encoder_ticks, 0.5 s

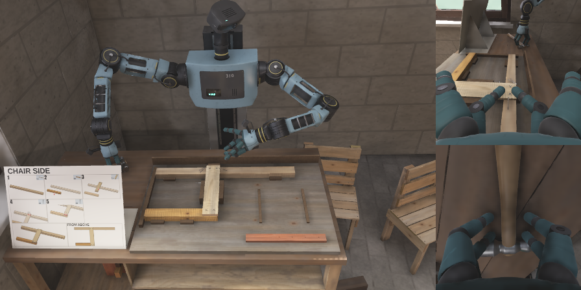R joints -14 116 -18 104 112 -55 157, 381 -485 15, 0 0 -100, -88 -48 0, 47, tips 18 -31 131, 19 33 131, -19 32 131, -19 -31 131. L joints 52 54 -55 113 -59 47 -143, 451 24 171, 6 -94 -34, -100 -7 0, 112, tips 19 91 116, 19 -91 117, -19 -13 131, -19 13 131. Torso joints 610. Base. Camera 1602 116 1083, -79 -8 -61, -6 100 -6
1894,3372,1847,3231,3319,1426,3836,47,18,-31,131,19,33,131,-19,32,131,-19,-31,131,2636,2664,1428,3330,1376,2580,421,112,19,91,116,19,-91,117,-19,-13,131,-19,13,131,610,0,0,2048

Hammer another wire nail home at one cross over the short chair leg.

1913,3378,1834,3239,3325,1423,3835,29,18,-21,131,19,24,131,-19,23,131,-19,-22,131,2636,2664,1428,3331,1376,2579,422,112,19,91,116,19,-90,116,-19,-13,131,-19,14,131,610,0,0,2048
